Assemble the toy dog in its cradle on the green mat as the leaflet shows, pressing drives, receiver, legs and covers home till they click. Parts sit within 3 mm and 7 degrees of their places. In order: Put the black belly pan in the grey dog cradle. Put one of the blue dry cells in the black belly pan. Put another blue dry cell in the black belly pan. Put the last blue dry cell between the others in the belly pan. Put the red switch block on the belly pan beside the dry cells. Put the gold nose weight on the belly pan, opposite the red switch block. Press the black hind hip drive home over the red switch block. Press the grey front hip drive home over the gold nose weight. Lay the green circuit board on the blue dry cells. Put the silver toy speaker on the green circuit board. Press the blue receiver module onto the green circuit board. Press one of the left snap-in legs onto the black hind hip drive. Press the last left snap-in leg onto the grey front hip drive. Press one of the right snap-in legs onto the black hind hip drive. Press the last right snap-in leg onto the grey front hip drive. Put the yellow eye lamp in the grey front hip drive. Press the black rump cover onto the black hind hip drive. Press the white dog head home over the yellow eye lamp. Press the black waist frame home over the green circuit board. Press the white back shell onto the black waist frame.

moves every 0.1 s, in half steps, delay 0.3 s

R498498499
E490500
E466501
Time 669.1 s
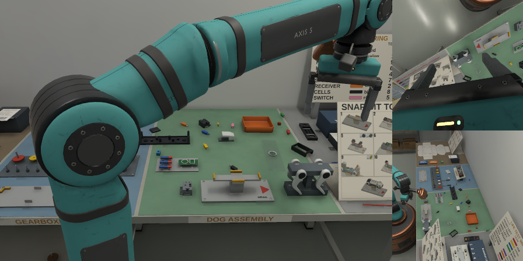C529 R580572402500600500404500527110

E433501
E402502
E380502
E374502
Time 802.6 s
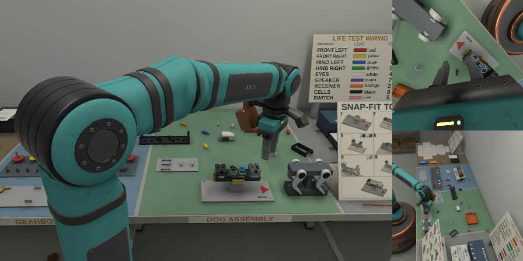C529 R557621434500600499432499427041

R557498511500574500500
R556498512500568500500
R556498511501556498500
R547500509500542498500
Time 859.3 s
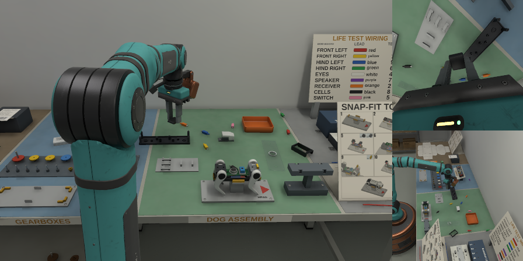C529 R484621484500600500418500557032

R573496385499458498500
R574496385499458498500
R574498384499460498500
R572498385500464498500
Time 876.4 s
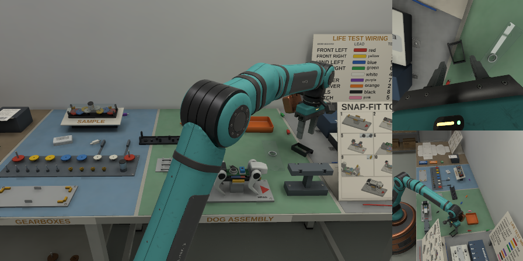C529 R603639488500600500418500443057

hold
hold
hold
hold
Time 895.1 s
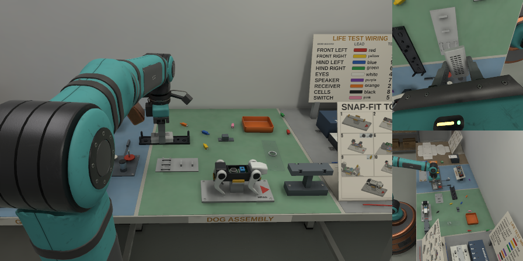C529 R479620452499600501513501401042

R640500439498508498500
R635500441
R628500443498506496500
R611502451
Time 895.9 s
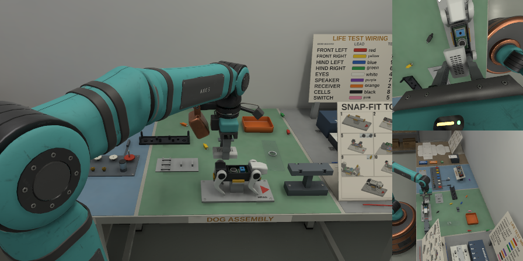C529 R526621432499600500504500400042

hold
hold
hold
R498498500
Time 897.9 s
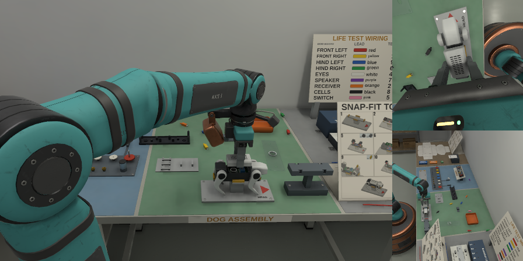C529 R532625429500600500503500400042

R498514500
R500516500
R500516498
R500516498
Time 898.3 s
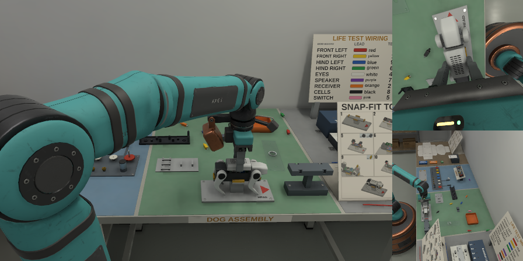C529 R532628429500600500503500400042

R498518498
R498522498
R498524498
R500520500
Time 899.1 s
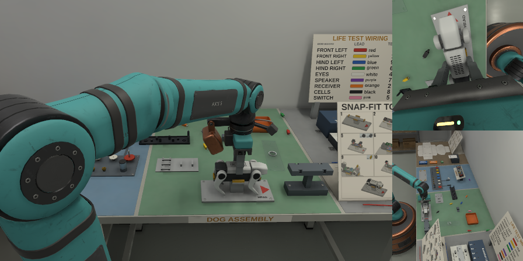C529 R532630429500600500503500400042

hold
R498498498500500500510
R498498498500500500509
hold
hold
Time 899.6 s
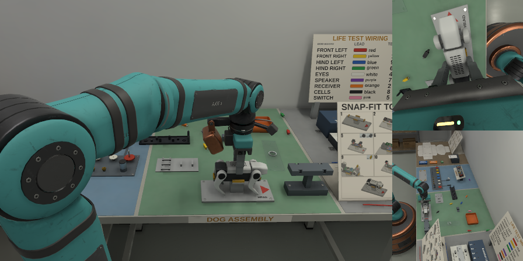C529 R532630429500600500503500400042

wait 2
R500488500
R500474500
R500450498
R498430498
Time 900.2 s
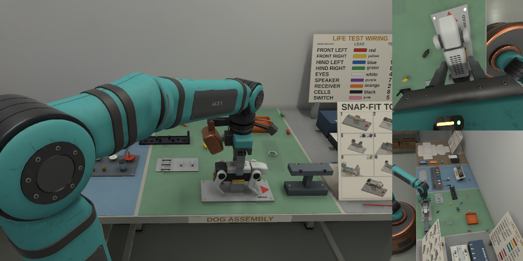C529 R532630429500600500503500400051

R498412498
R498406498
R498412498
R498426498
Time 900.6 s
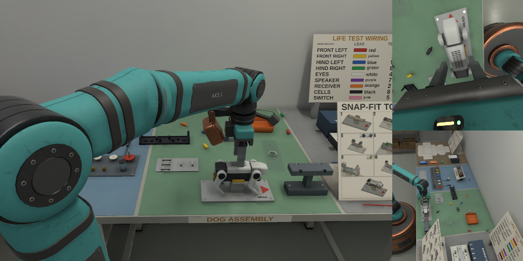C529 R532619429500600500503500400051

R500446498
R500464500
R500480498
hold
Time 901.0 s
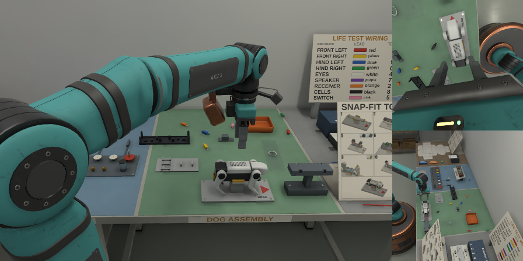C529 R532605429500600500503500400051

R498496498
hold
hold
hold
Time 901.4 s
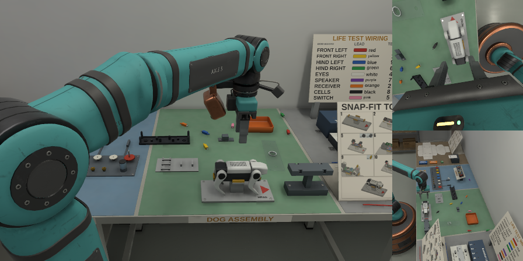C529 R532603429500600500503500400051

hold
hold
hold
hold
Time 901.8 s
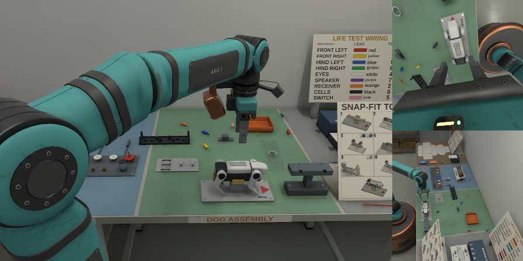C529 R532603429500600500503500400051

hold
hold
hold
hold
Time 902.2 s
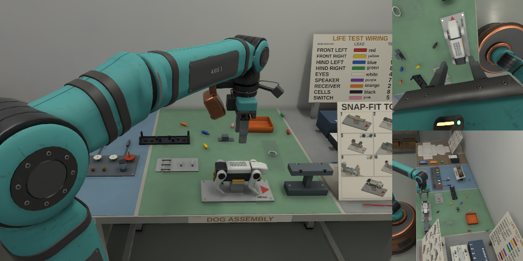C529 R532603429500600500503500400051

done
